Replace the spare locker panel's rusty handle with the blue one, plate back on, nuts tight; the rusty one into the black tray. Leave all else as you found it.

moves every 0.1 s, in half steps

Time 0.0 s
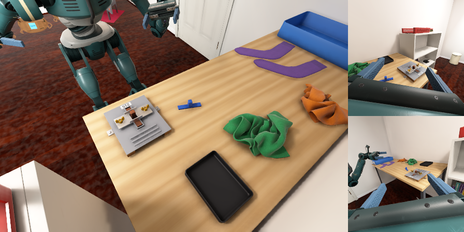C554 R365583378599507489490491401110e292604452 L489575413489508401404524513110e481627515

hold
Re511516497
Re529540491
Re543554486
Re548556481
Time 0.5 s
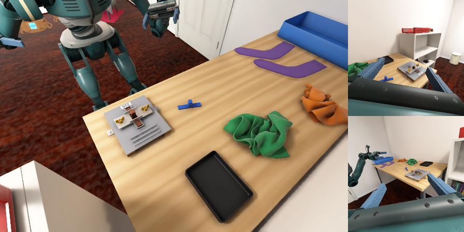C554 R365583378599507489489491401110e297611451 L489575413489508401404524513110e481627515

Re551554478
Re554552474
Re555548470
R500498500500500500460e558546467 L500500500500500500460
R504508493501500504460e540530471 L509506496505496503460
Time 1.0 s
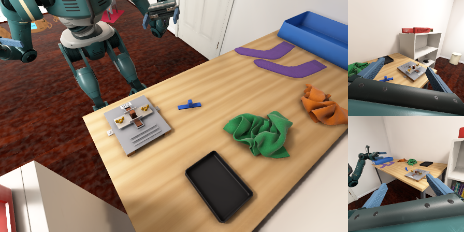C554 R365583378599507489489491401099e312625443 L489575413489508401404524512106e481627515

R509526482501500511460e510508476 L523516491513488507460
R519546464503500521460 L534528488520482511460
R528560445504500534460 L545538486525476514460
R546556431504500540460 L550544488529472517460
R565542419505502545460 L549544492531472518462
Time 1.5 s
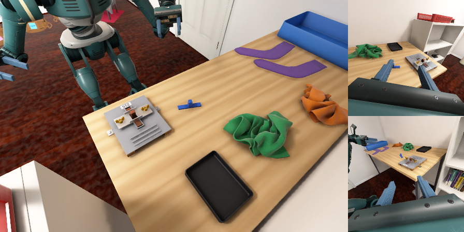C554 R373596365594534490492492401054e308623431 L500584410507529405401510496061e485626510

R583526422505502545460 L544542496531472518500
R599514434504502542460e489440353 L541540502531470518500
R605508452504502536460e508438360 L535532507529472517500
R602504470503502530500e516432376 L528520511527476517500
R597504483502502525500e529434390 L522512512525478514500
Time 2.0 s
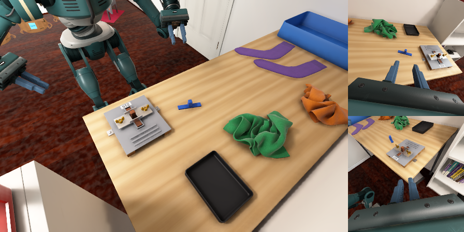C554 R400600351577564492494495400009e305607394 L510592411522555420404499472036e491621502

R592502494501502523500e549448403 L517510514523478514500
R590502504501502523500e569462414 L515508516523478514500e536468480
R593502517502502523500 L512506519525478514500e548454491
R605502532504502524500 L508506525529476515500e555444495
R612504548504500526500 L505512530531474518500e550442496
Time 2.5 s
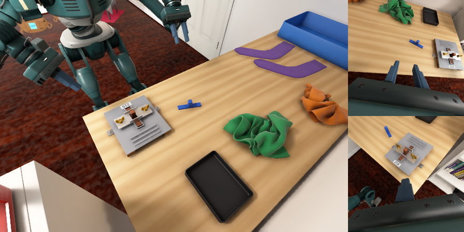C554 R426601355560580493494496400000e328599371 L513594416529576442413496451036e502611497

R608502564503500530500 L502520533531472518500e541448500
R596502577503500532500 L495530536531472518500e532456504
R585504591504500534500e631452477 L491542537530472520500e525464508
R570512602504500536500e609424477 L487546534527474517500e523470516
R552520608505502536500e598416485 L489540526521480514500e518472517
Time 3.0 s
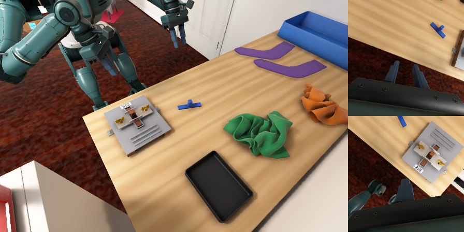C554 R449603379531595496495497400000e366589363 L511604426527592472429499429036e511599499

R531532609505502538500e591424498 L491528518514488510500e512480511
R514542600507500539500e581436508 L496514509e503492505
R505542581506500534500e565450514 Le501498502
R499532555504500524500e546466513 L499500498500500500500
R498520533502500515500e527478509
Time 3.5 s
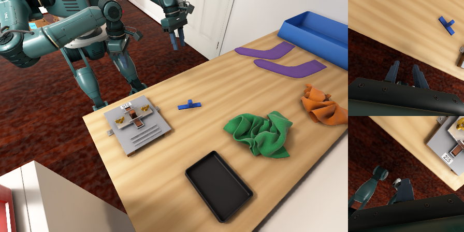C554 R452613400501600499495499400000e386573365 L511607427525594477432500427036e512597501

R499508514e510488502
hold
hold
hold
B502501498
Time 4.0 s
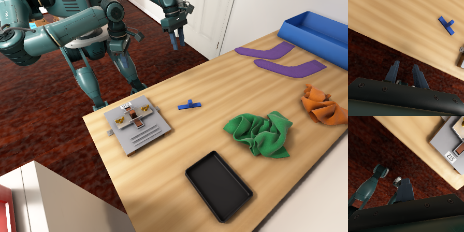C554 R452613401500600500495500400000e387571365 L510607427525594477432500427036e512597500

B507505493
L502500500 B516512484
B526518475
B534523467
B541527460
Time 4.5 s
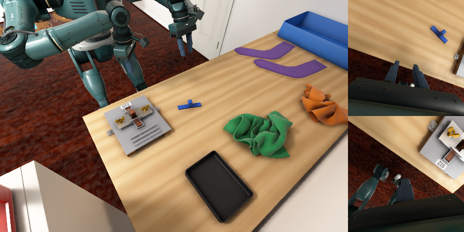C554 R459613391500600500487500401000e391571362 L520606412523594475426500433036e525597488

B545530455
B548531453
B549532452
B549532452
B546530455
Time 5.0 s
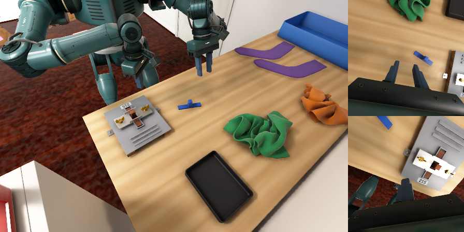C554 R472613368500600500469500405000e399571352 L535607378518594471415500447036e554597452

B541527460
B535523465
B528519472
B519513481
B510507490
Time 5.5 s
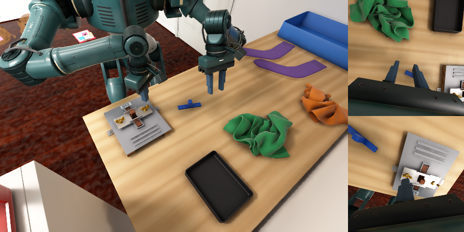C554 R477614353500600500459500409000e403571344 L542607356515594470410500456036e569597425

hold
hold
hold
hold
hold
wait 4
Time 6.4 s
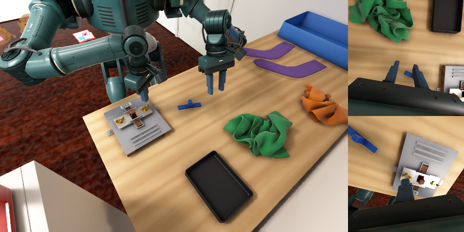C554 R477613353500600500459500409000e403571344 L541607356515594469410500457036e570597423

hold
R503514495
R509528488
R512536484
R512538484
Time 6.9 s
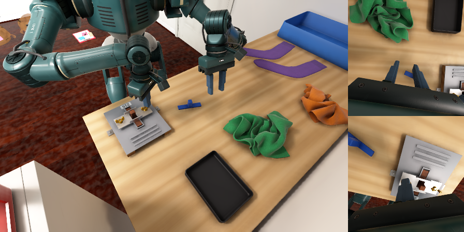C554 R479619351500600500459500409000e404573344 L541607356515594469410500457036e570597423

R507536489
R504530499
R508518518
R511506538500502500500
R497498545500504500500
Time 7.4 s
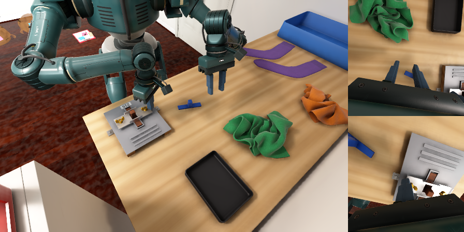C554 R481625355500600500458500409000e406577345 L541607356515594469410500457036e570597423

R476498539
R458500521502504500500
R451500500502504500500
R459500475500504500500
R473500460500504500500
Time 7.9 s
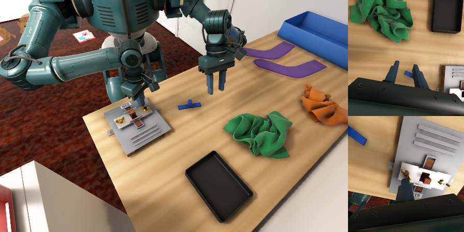C554 R471624356500600500455500411000e398578345 L541606356515594469410500457036e570597423

R494500451
R517498455500504500500
R538498472500504500500
R548498489500504500500
R546500513500504500500
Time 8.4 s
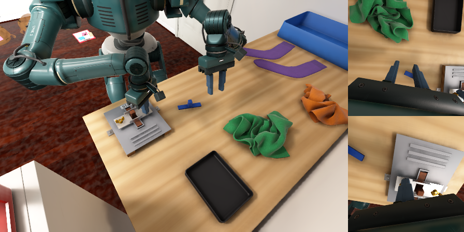C554 R478624348500600501452500412000e402576344 L541607356515594469410500457036e570597423

R535500535498504500500
R513500547
R492500550500502500500
R469500536502504500500
R456500518502504500500
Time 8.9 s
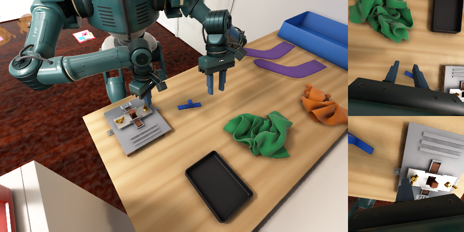C554 R477624358500600500449500414000e404577345 L541607356515594469410500457036e570597423

R454500495500504500500
R461500474500504500500
R478500457502504500500
R498500450500504500500
R523500458500504500500
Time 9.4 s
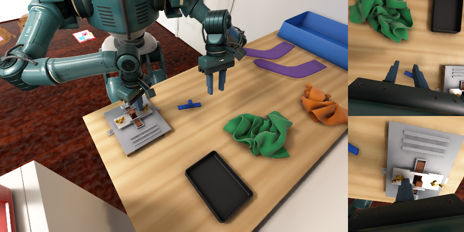C554 R471624350500600500446500416000e396577344 L541606356515594469410500457036e570597423

R540498473500504500500
R548498495
R544500521498504500500
R527500540
R510500550500504500500
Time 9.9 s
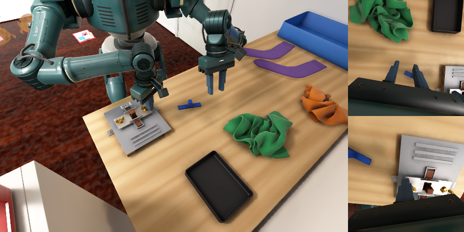C554 R481624353500600500444500417000e406577345 L541607356515594469410500457036e570597423

R485500544
R465500533500502500500
R453500513500504500500
R453500490502504500500
R467500467502504500500
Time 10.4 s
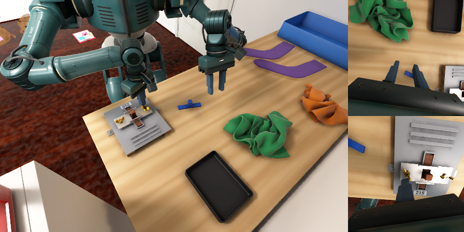C554 R472624357500600500441500419000e399578345 L541606356515594469410500457036e570597423

R480500454
R506500452500504500500
R527500459
R544498480500504500500
R549498502500504500500
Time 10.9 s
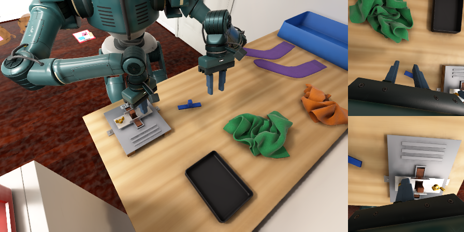C554 R477624348500600501438501421000e401577344 L541607356515594469410500457036e570597423

R541500527498504500500
R527500542
R502500550500502500500
R479500544500504500500
R462500528
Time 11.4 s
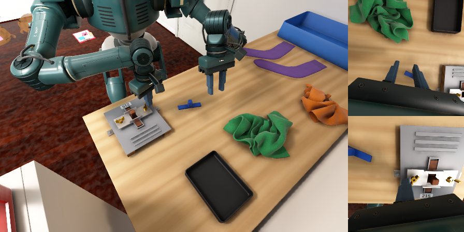C554 R478624358500600499436499423000e405577345 L541607356515594469410500457036e570597423

R452500509502504500500
R457500483502504500500
R468500463502504500500
R487500453500504500500
R510500453500504500500
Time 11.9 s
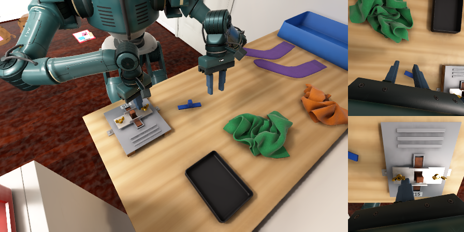C554 R471624352500600500433501425000e396577345 L541606356515594469410500457036e570597423

R533500467500504502500
R544496482
R530484497498502500500
R511474505499502498530
R498478516
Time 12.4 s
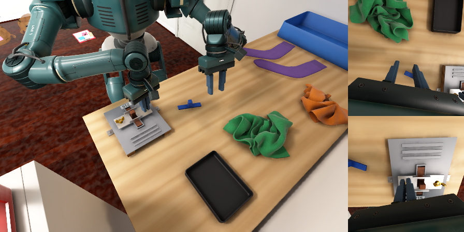C554 R477620349500600500432500427008e402575344 L541606356515594469410500457036e570597423

R494486525
R492498523
R494506517
hold
hold
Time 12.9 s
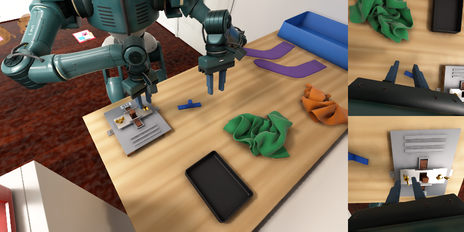C554 R476620353500600500432500427030e402575344 L541606356515594469410500457036e570597423

hold
R500514500500488502496
R500526500500478502500
R500530500500474500500
R500526500500476500481
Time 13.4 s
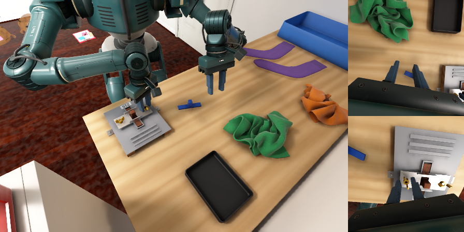C554 R476625353500600500444500417022e401577345 L541607356515594469410500457036e570597423

R500516500500486500500
R500504500
hold
R500502500500492500500
R500502500500456500500
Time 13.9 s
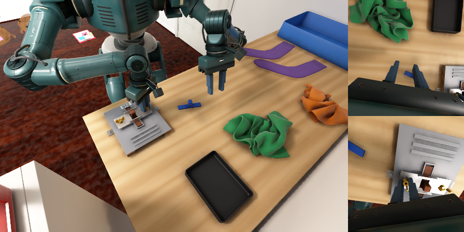C554 R476626353500600500449500414014e401577345 L541606356515594469410500457036e570597423

R500502500502418500500
R500502500502400500500
R500502500500396502500
R500502500500396502500
R500502500500396502500
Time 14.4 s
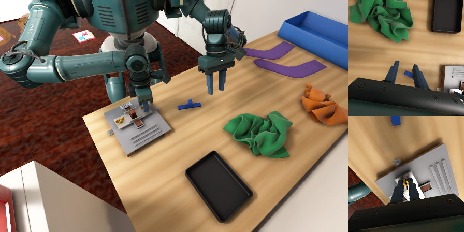C554 R476626354500600500543500409014e401574344 L541606356515594469410500457036e570597423

R500502500500396502500
R500502498500396502500
R500500500500396500500
R500500498500402500500
R500498498500438502500
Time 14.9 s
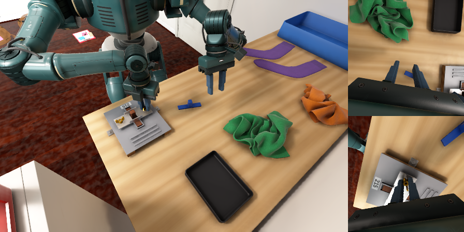C554 R476626354500600500598500479014e401571343 L541606356515594469410500457036e570597423

R500496498
hold
hold
hold
R502490499500516498500
R500484500500538498500
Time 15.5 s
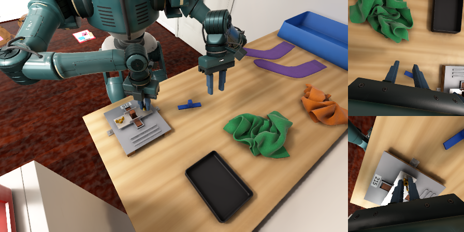C554 R476625354500600500598500481014e401570343 L541606356515594469410500457036e570597423

R496484509500562500500
R491488520500578500500
R487494530500586500500e491518502
R481500534500588500500e489518501
R481504534500590498500e489518503
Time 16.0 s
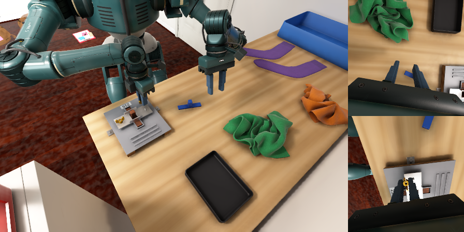C554 R473622359500600500560500420014e399572344 L541607356515594469410500457036e570597423

R481506534500590498500e489516503
R484510531500590500500
R488518524500588500500
R494524515500576500500
R497528505500560500500
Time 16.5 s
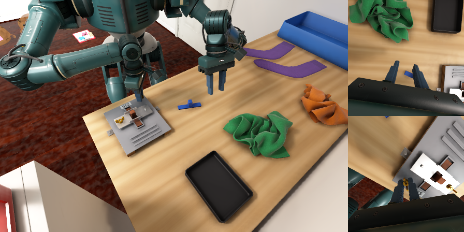C554 R469626366500600500484500401014e397578345 L541607356515594469410500457036e570597424

R500524502500538500500
R500518500500516500500
R500510500500504500500
hold
hold
R500500500
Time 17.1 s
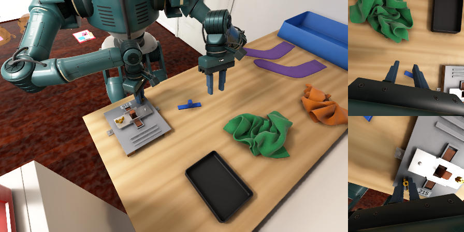C554 R469630366500600500467500406014e397580345 L541607356515594469410500457036e570597424

hold
hold
hold
R500500500500500500510
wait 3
R500494500
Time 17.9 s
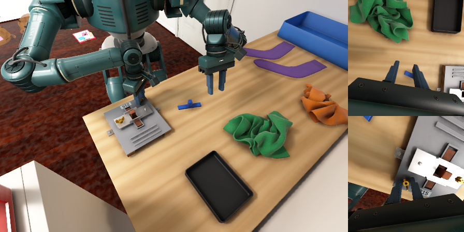C554 R469630366500600500467500406024e397580345 L541606356515594469410500457036e570597424

R500480500
R495464495500500498476
R481454477
R466456455
R454476437
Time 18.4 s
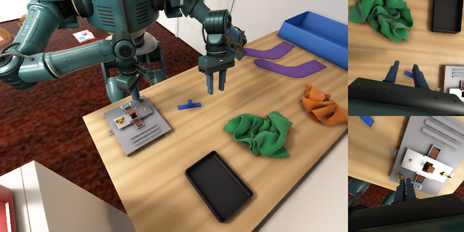C554 R465621361501600500467500406000e392575344 L541606356515594469410500457036e570597424

R446492427
R444498426
R450498436
R462498452500500502500
R477502470
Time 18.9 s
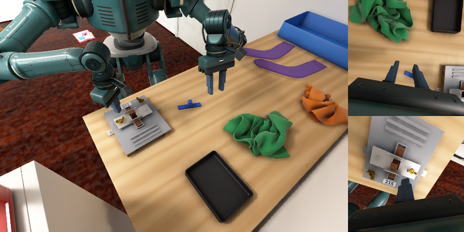C554 R452619344500600500467500406000e377573346 L541606356515594469410500457036e570597424

R491512485
R499522496
R500526500
R496520493
R487510476500504500500
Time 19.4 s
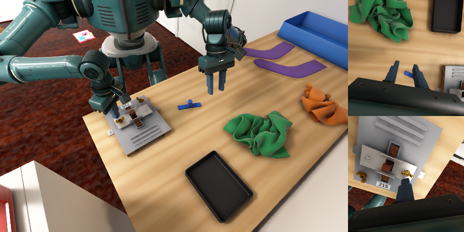C554 R451624342500600500467500406000e376575347 L541607356515594469410500457036e570597424

R491502463500506500500
R508500459500504500500
R530498462498504500500
R544498482498506500500
R549498504
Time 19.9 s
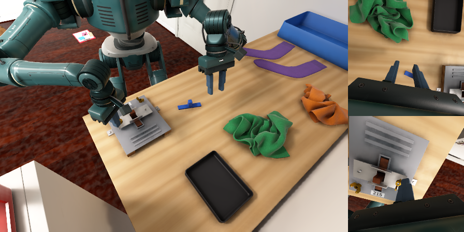C554 R454624333500600500462500407000e381574346 L541606356515594469410500457036e570597424

R540500528500504500500
R522500543500506498500
R500500549500506498500
R477500542
R461500525500504500500
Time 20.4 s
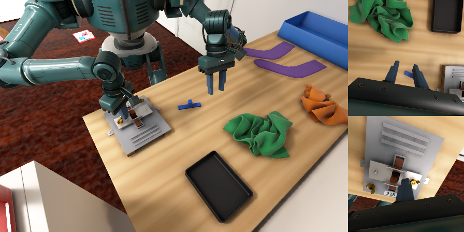C554 R458624342500600500458500409000e383576345 L541607356515594469410500457036e570597424

R453500505502506500500
R455500481502506500500
R470500464500504500500
R489500452500506502500
R511500453500506502500
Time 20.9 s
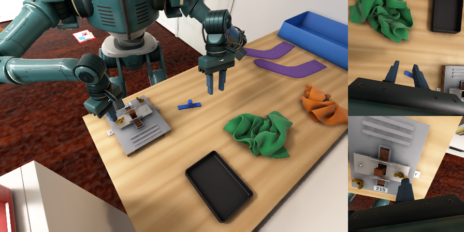C554 R449624337500600500454500411000e375575347 L541606356515594469410500457036e570597424

R533500467500504500500
R547500487500504500500
R549498510498506500500
R537500532498506500500
R518500544499504498500
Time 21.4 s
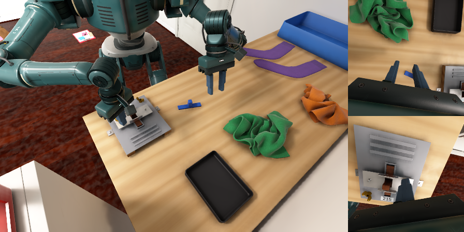C554 R458624335499600500450500413000e385575345 L541607356515594469410500457036e570597424

R496500549500504498500
R474500539500504500500
R458500521502506500500
R451500500502506500500
R458500477
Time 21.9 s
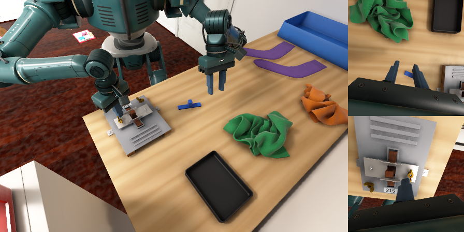C554 R452624343500600500446500416000e377576347 L541606356515594469410500457036e570597424

R475500459500504500500
R494500451500506502500
R519498455500506502500
R538498470500506500500
R548498491
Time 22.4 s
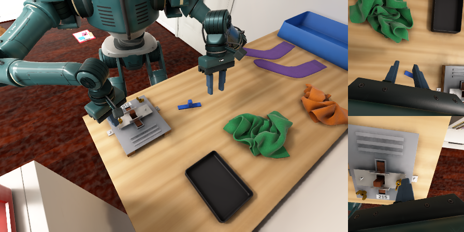C554 R453624333500600500442500419000e379575346 L541606356515594469410500457036e570597424

R543500517500504500500
R532500537498506500500
R515500547
R490500547500504500500
R469500536502506500500
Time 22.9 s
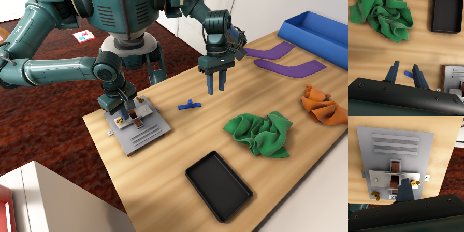C554 R459624342500600499439500421000e384576345 L541607356515594469410500457036e570597424

R455502516502506500500
R452502494500504500500
R462500472500504500500
R476498457500506502500
R500498451500506500500
